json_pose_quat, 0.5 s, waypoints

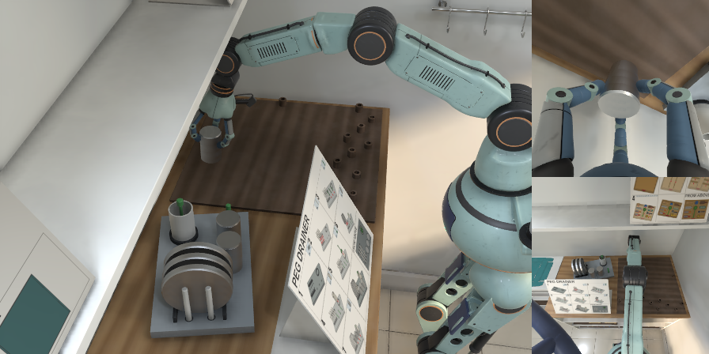R 719 -55 135, 25 -1 -97, 3 100 0, 51, tips 0 -33 146, 29 17 146, -29 17 146. Base. Camera 335 1303 1148, 13 -76 -64, -99 -16 -2
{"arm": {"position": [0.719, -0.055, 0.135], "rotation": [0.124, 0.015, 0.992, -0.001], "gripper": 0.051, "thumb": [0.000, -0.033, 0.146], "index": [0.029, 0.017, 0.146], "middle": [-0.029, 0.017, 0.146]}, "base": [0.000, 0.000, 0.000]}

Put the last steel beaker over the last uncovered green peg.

{"arm": {"position": [0.643, 0.127, 0.175], "rotation": [0.118, -0.091, 0.989, 0.011], "gripper": 0.036, "thumb": [0.000, -0.016, 0.140], "index": [0.009, 0.005, 0.138], "middle": [-0.009, 0.003, 0.138]}}
